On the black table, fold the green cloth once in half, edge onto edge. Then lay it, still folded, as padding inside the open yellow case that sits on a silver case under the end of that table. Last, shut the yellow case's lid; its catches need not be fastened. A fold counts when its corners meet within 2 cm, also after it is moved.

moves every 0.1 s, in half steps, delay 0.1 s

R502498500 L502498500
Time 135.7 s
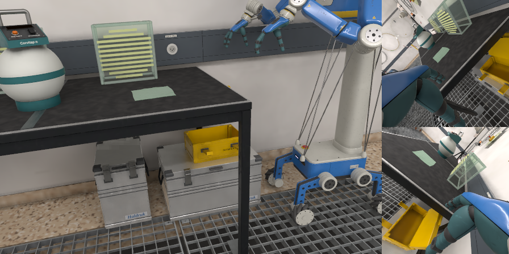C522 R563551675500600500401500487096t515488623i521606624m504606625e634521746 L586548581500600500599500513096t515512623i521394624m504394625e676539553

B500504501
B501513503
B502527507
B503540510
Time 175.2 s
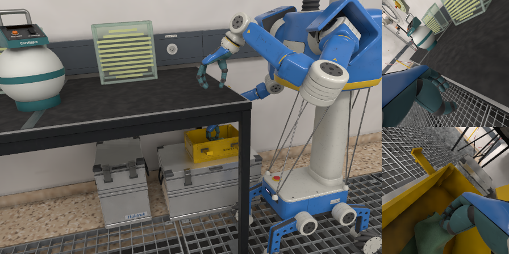C522 R524693661516599505405516473000t514544622i520556624m504556623e607604649 L517565506500600500598500481038t515480624i521427625m504427625e586551439

R454518487496500517500
R458512489496500517500
R464512488496500517500
R471514491496500517500
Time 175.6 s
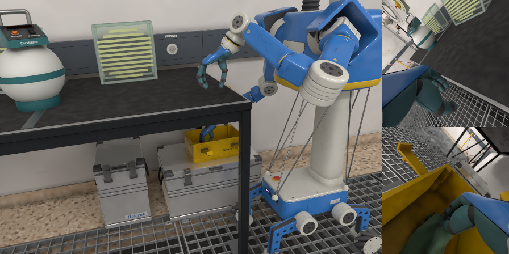C522 R514698659504600501404504472000t514544622i520556624m504556623e600605647 L518565506499600500598500481038t515480624i521427625m504427625e586551439

R479520492498500514500
R494524499499500508500
R502526500
R510524503500500498500
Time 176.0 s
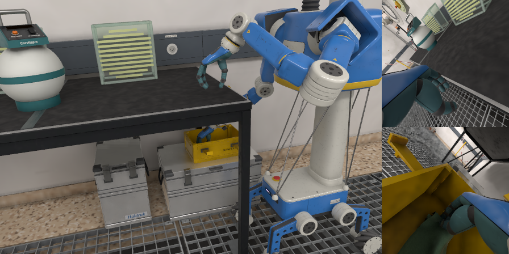C522 R510703657496600499404496472000t514544622i520556624m504556623e595605645 L517565506500600500598500481038t515480624i521427625m504427625e586551439

R510518501502500496500
R508508503
hold
R502498500
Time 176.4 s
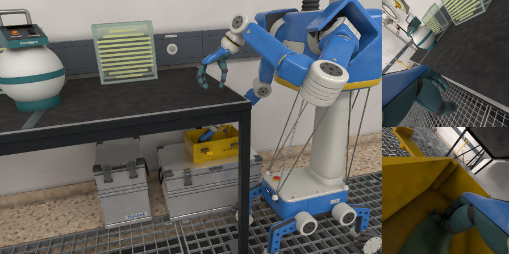C522 R512706658498600500404498472000t514544622i520556624m504556623e593605645 L518565506500600500598500481038t515480624i521427625m504427625e586551439

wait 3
R502498500
R500502500
R500504500
R500504500
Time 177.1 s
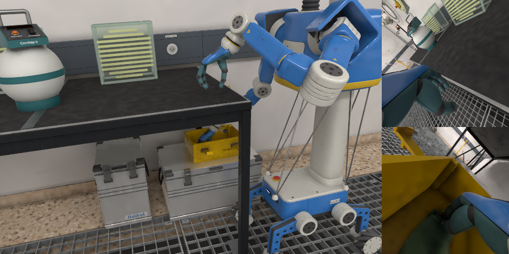C522 R512707658498600500404498472000t514544622i520556624m504556623e592605645 L518565506499600500598500481038t515480624i521427625m504427625e586551439

Rt504515493i500488495m500496499
R502502500t502504498i501496498m500501500
R502500500t501490502i501505501m500507502
Rt501485503i501509502m500508502
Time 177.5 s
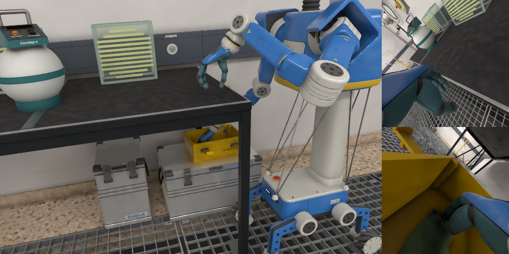C522 R511707658498600500404498472000t514543622i521556624m504557624e592606644 L518565506499600500598501481038t515480624i521427625m504427625e586551439

Rt501484503i500510502m500508502
Ri500509501m500507501
Rt500493501i500507501
hold
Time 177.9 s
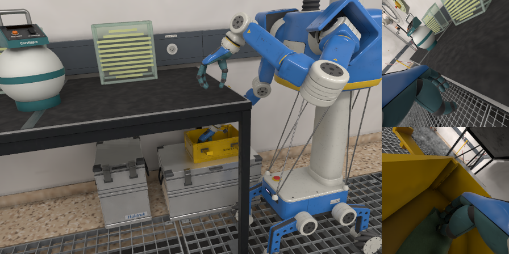C522 R511706658498600500404498472020t515530624i521565625m504566625e592605645 L518565506499600500598501481038t515480624i521427625m504427625e586551439

Rt500483500i501515500m499513500
R504502500t500481500i501516500m499514500
R504500500t500481499i501515499
Ri500502500m500501500
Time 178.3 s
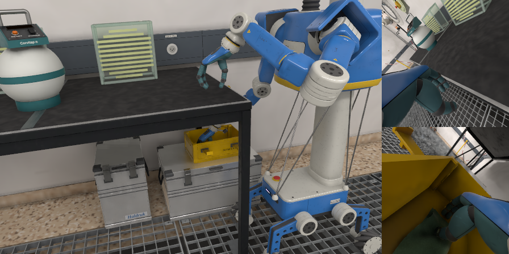C522 R511706658498600500404498472047t515517624i522579625m504578625e593605645 L518565506499600500598501481038t515480624i521427625m504427625e586551439

Ri499495500m501496500
Rt500498500
Rt500501500i500496500
Rt500503501m500499500
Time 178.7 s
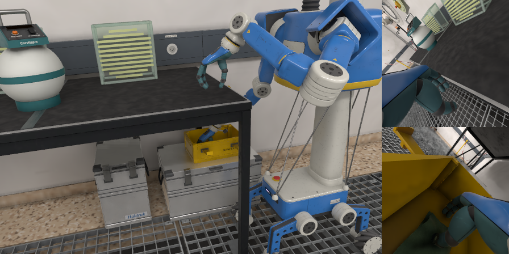C522 R512706658499600500404499472051t515510623i521576625m504576625e593606645 L518565506500600500598500481038t515480624i521427625m504427625e586551439

Rt501504501
Rt501506501
Rt501507501
Rt500507500
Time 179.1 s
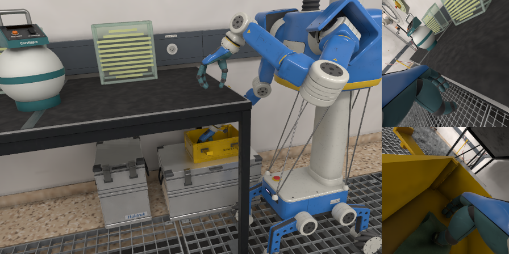C522 R512706658499600500404499472047t515513624i521576625m504575625e593605645 L518565506499600500598501481038t515480624i521427625m504427625e586551439

Rt500507500
Rt500506500
Rt500505500
R500494500500500500500t500503500m500501500
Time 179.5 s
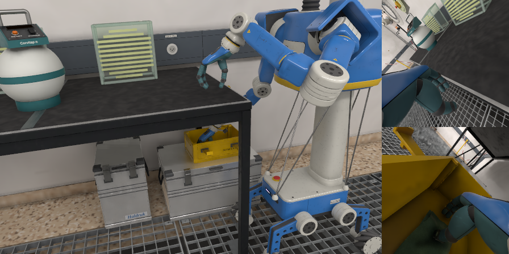C522 R512706658499600500404499472042t515519625i521576625m504575625e593605645 L518565506499600500598501481038t515480624i521427625m504427625e586551439

R500482500
R502462500498502500500t500498500i500502500m500502500
R508438503498504498500t500496500
R517422506500504498500t500496500m500502500
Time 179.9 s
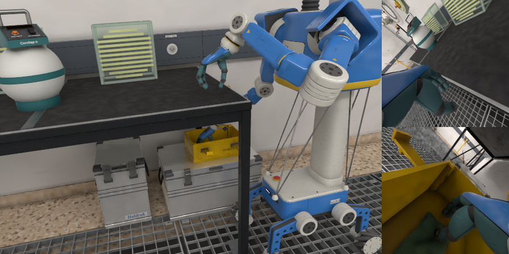C522 R512700658500600500404500474043t515519625i521577625m504577625e599605647 L517565506500600500598500481038t515480624i521427625m504427625e586551439

R531412510500506496500t500497500
R546410513498510496500t500498500i500501500
R552408516498512496500e583484506
R552410514497512494500t500498500i500502500m500501500
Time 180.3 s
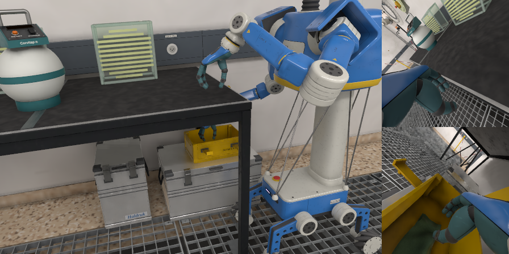C522 R521681661502600499402502480047t515516625i521578625m504578625e616602650 L518565506500600500598500481038t515480624i521427625m504427625e586551439

R546420513497510494500t500499500
R540434511498508496500
R529452509498506498500
R519466506498504498500
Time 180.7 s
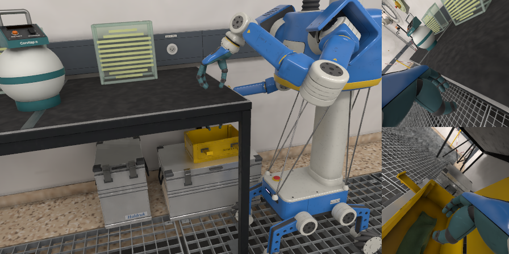C522 R529668663505600497401505486049t515515625i521579625m504579625e627598652 L518565506500600500598500481038t515480624i521427625m504427625e586551439

hold
hold
R502498500
hold
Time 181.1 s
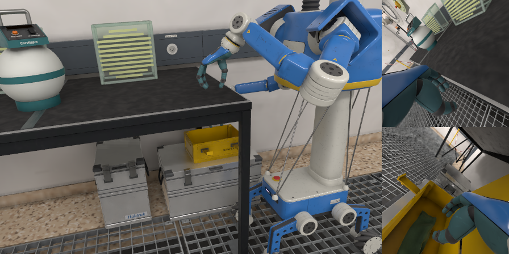C522 R530666663506600497401505487049t515515625i521579625m504579625e628598652 L517565506500600500598500481038t515480624i521427625m504427625e586551439

R502502502
R504514503500500502500
R509532505i500499500
R515552510502496504500
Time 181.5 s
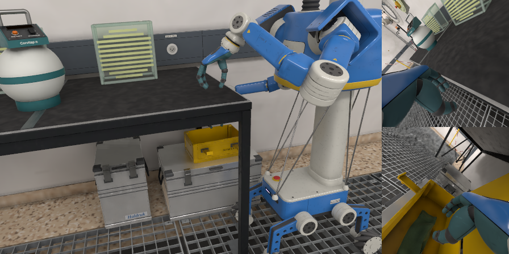C522 R531669664505600497401505486049t515515625i521579625m504579625e628598652 L518565506500600500598500481038t515480624i521427625m504427625e586551439

R520568514t500501500m500499500
R524580517503494506500
R524586517503494506500t500502500i500499500e483510494
R524578517503496506500t500501500m500499500
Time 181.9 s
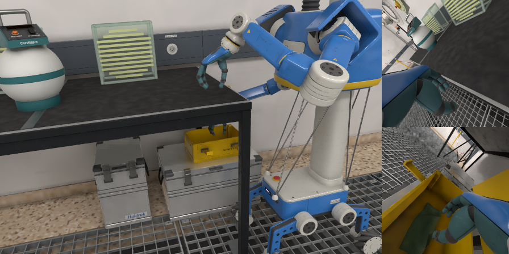C522 R535686667502600499402502483048t515516625i521578625m504578625e626599651 L518565506500600500598500481038t515480624i521427625m504427625e586551439

R520564512502496504500
R515548510
R509530507502498502500
R504512503
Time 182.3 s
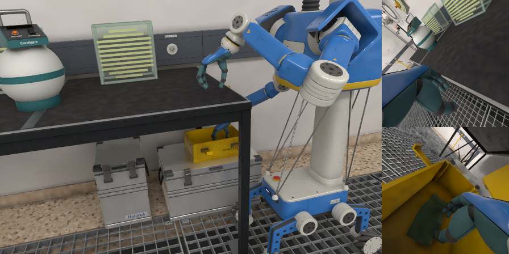C522 R538697669500600500402500481047t515516625i521578625m504578625e622601651 L518565506500600500598500481038t515480624i521427625m504427625e586551439

hold
hold
R502496500500506500500
R502494500500514502500
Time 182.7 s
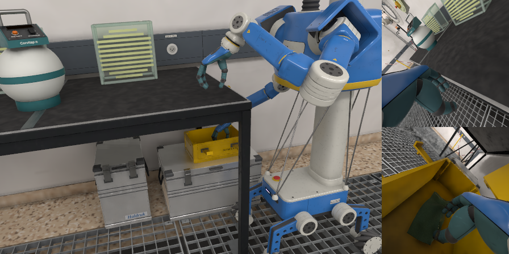C522 R538697669500600500402500482047t515516625i521578625m504578625e622601650 L518565506500600500598500481038t515480624i521427625m504427625e586551439

R504492498500522502500
R503492496500530502500t500501500i500499500
R506492497500534502500m500499500
R506490497500538502500e518514446
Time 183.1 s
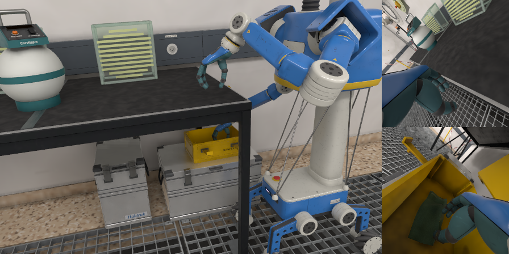C522 R538696669499600500400499501046t515517625i521577625m504577625e626603644 L518565506500600500598500481038t515480624i521427625m504427625e586551439

R505490495500540502500e515512444
R503490496500540502500e511512442
R503490496500540504500e504514433
R504490498500538502500e497516428
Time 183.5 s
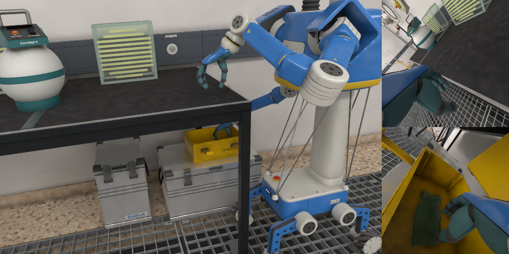C522 R539694668497600501404497529045t515517625i521577625m504577625e628605632 L518565506500600500598500481038t515480624i521427625m504427625e586551439

R504492498500524502500e502504468
Re513492525
R502498502502502500500e517482556
Re513482561
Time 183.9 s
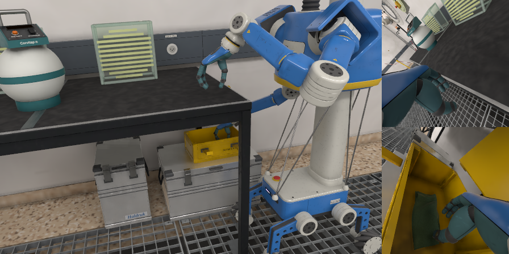C522 R540694668497600502408496539045t515517625i521577625m504577625e630605632 L518565506500600500598500481038t515480624i521427625m504427625e586551439

Re509480561
Re505478560
Re501478558
Re497476559
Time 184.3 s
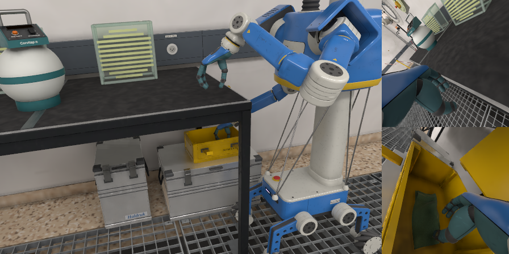C522 R540694668497600502408496540045t515517625i521577625m504577625e631600644 L518565506499600500598501481038t515480624i521427625m504427625e586551439

R500498500498500500500e493476557
Re490476556
R502498502498508500500i500499500e493488527
R504498502500524500500e502508482
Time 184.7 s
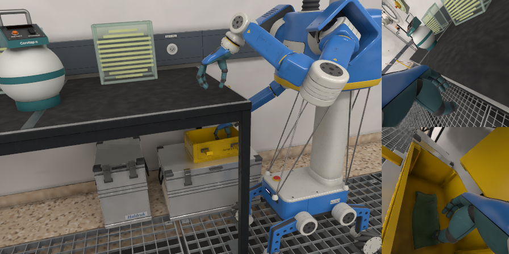C522 R540694668497600501409497541045t515517625i521577625m504577625e630596654 L518565506500600500598500481038t515480624i521427625m504427625e586551439

R504498498500536500500
R504500498500540500500
R506500499498540500500e499526440
R506500501500540500500e494518463
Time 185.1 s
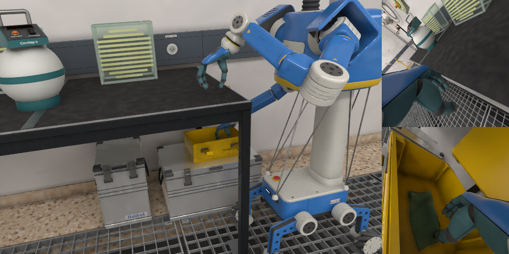C522 R541694668498600501423497564045t515517625i521576625m504577625e630601642 L518565506500600500598500481038t515480624i521427625m504427625e586551439

R504500502500540500500e488512481
R504500500500540498500e483508492
R504500500500540498500e481508496
R504500502500538500500e479508496
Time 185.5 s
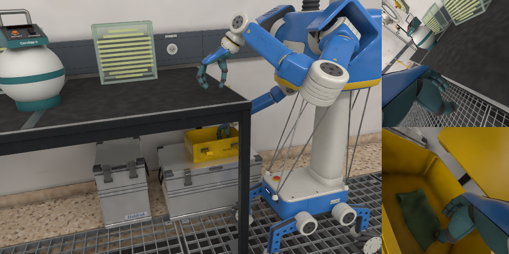C522 R541695668499600502444498583045t515517625i521576625m504577625e627603640 L518565506499600500598500481038t515480624i521427625m504427625e586551439

R504502502500536500500e480506500
R502504502498530498500
R501510506496524498500
R501518508492518497500
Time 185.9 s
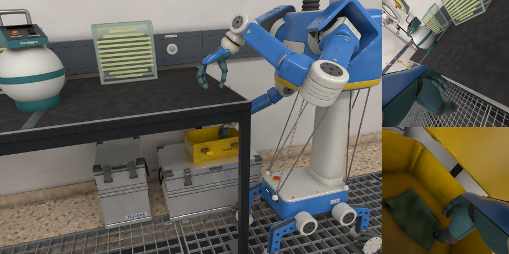C522 R542696669499600500464499593045t515517625i521576625m504577625e623605639 L518565506500600500598500481038t515480624i521427625m504427625e586551439

R499522510489514495500
R497522512489512495500
R497520512488508497500
R499518508488504497500
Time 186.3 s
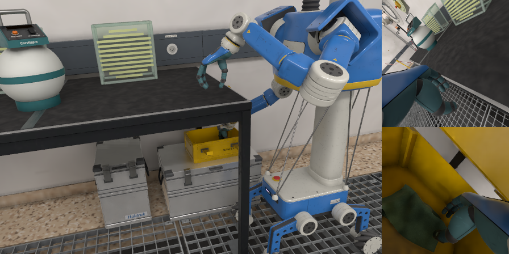C522 R541701671502600492473508596045t515517625i521576625m504577625e618606639 L518565506500600500598500481038t515480624i521427625m504427625e586551439

R499514508490502497500
R499512506492500497500
R501508506494500499500
R500502502
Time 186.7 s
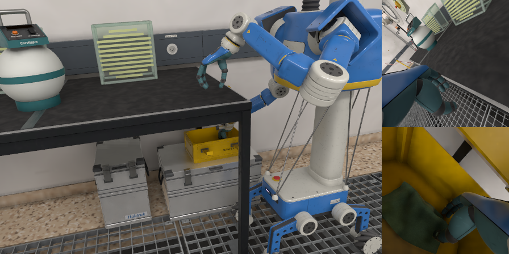C522 R541704672504599486474515595045t515517625i521576625m504577625e615606641 L518565506500600500598500481038t515480624i521427625m504427625e586551439

R500500500498500500500
R500498500
Re499498508
hold
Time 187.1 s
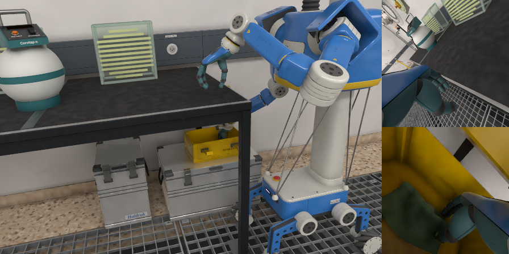C522 R541704672504599485473515595045t515517625i521576625m504577625e615606642 L518565506500600500598500481038t515480624i521427625m504427625e586551439

hold
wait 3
R502498498
R502500498
hold
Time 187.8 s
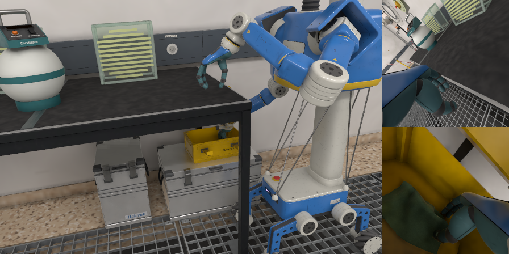C522 R541705672504599485474515595045t515517625i521576625m504577625e615606642 L518565506500600500598500481038t515480624i521427625m504427625e586551439

R500498500
hold
Rt500506500i500495500m500494500
Rt500510500m500490500
Rt500505500i500495500m500495500
Rt500505500i500495500m500495500
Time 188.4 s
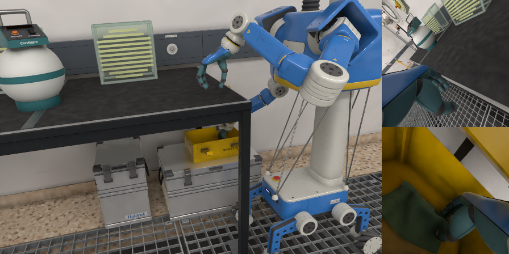C522 R541705672504599485474515595033t515523625i521572625m504570625e615606642 L518565506500600500598500481038t515480624i521427625m504427625e586551439

Rt500503500i500495500
Rt500505499i500498500
Rt500501500
Rt500505499i500497499m500498499
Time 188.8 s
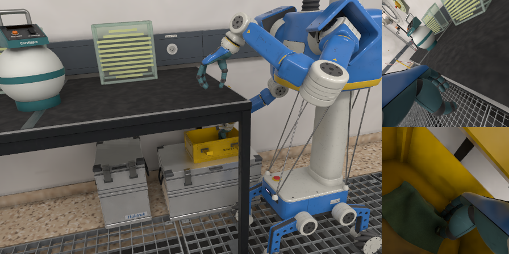C522 R541705672504599485474515595025t515528624i521568625m504567625e615606642 L518565506500600500598500481038t515480624i521427625m504427625e586551439

Rt500508498i500494499m500497499
Rt500509498i500493499m500497499
Rt501508498i499495499m500497499
Rt501511497i499492498m500495499
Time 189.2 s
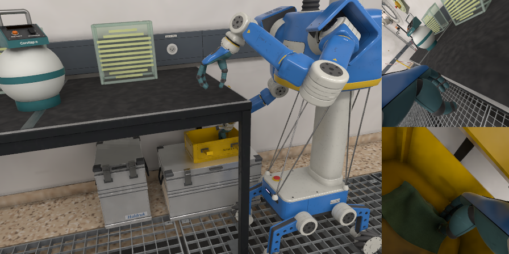C522 R541705672504599485474515595011t516536622i521561624m504564624e615606642 L518565506500600500598500481038t515480624i521427625m504427625e586551439

Rt501511497i499493498m500495499
Ri500494498m500496499
Rt500506498i500495498m500496499
Rt500506498i500494499
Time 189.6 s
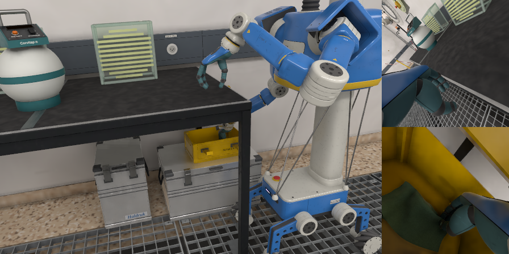C522 R541705672504599485474515595000t516543621i521557623m504558623e615606642 L518565506500600500598500481038t515480624i521427625m504427625e586551439

Rt500507498i500494498
Ri500493498m500498500
Rt501508497i500493498m500497500
Ri500492498
Rt500508497
Rt500509497i499491497m500498500
Rm500498500
R500492500504500502500t501510496m500497499
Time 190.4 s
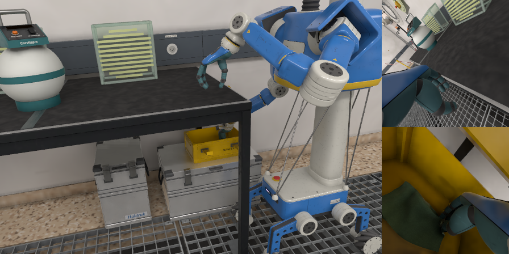C522 R541705672504599485474515595000t516543622i521556625m504554623e615606642 L518565506500600500598500481038t515480624i521427625m504427625e586551439

R500486502508500501500t501510496i499490496
R500482502510500503500
R498482502510500503500
R498488502510500503500
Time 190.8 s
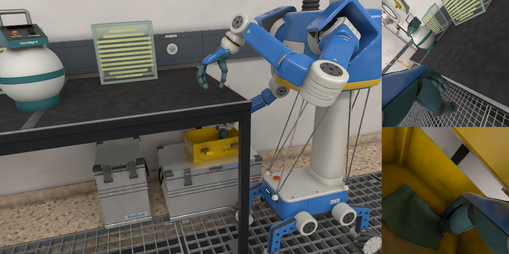C522 R541702672502600492473509596000t516543622i520557624m504554623e616606641 L518565506500600500598500481038t515480624i521427625m504427625e586551439

R498494504508500503500
R498496504508500503500
R499498506508500503500
R499500506510500503500
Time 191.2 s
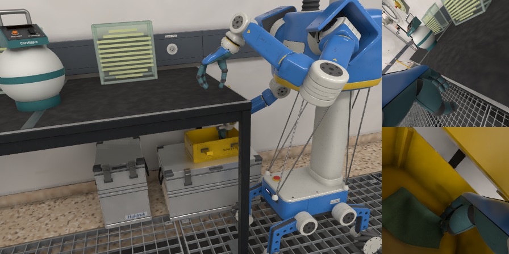C522 R540701673500600498473502596000t516543622i520557624m504554623e616606639 L518565506500600500598500481038t515480624i521427625m504427625e586551439

R499500506510500503500
R498500504508500501500
R498502504508500501500
R498506504508500503500
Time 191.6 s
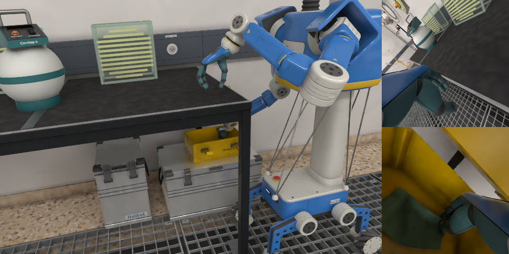C522 R540702675499600504473496596000t516543622i520557624m504554623e615607638 L518565506500600500598500481038t515480624i521427625m504427625e586551439

R500508504508500503500
R500506504506500503500
R500506504506500501500
hold
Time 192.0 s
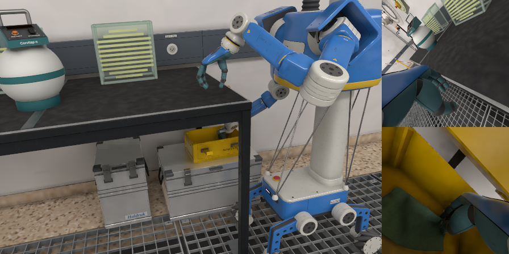C522 R540704676497600509473490596000t516543622i520557624m504554623e614608637 L518565506500600500598500481038t515480624i521427625m504427625e586551439

hold
hold
R502486496
R503474490e517494510
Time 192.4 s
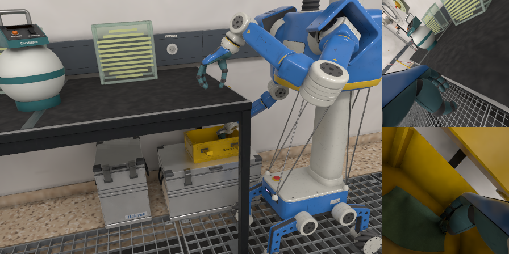C522 R540703676498599510473490596000t516543622i520557624m504554623e614608637 L518565506500600500598500481038t515480624i521427625m504427625e586551439

R504460479502500502500e526490517
R505454473e531490510
R506454465504500502500e532494496
R505456461508500503500e526496497
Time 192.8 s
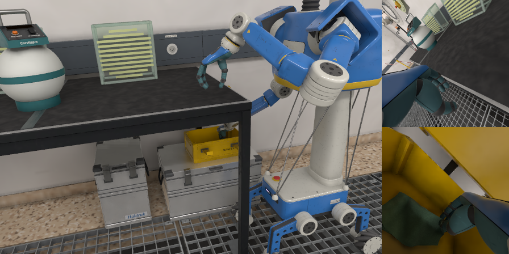C522 R540695671497599512473488596000t516543622i520557624m504554623e620606638 L518565506500600500598500481038t515480624i521427625m504427625e586551439

R505460457510500503500e518496502
R505466459510500503500e514496496
R506474465508500503500e509498495
R505482473506500503500e506500497
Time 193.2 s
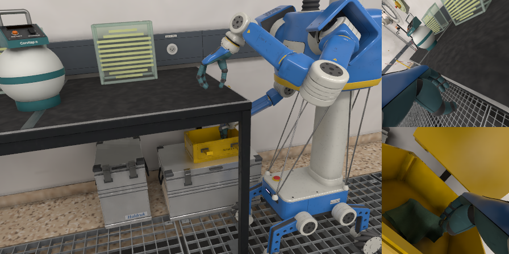C522 R541688662494598519474480595000t516543622i520556624m504554623e624605638 L518565506499600500598500481038t515480624i521427625m504427625e586551439

R502490486e500500502
hold
hold
hold
hold
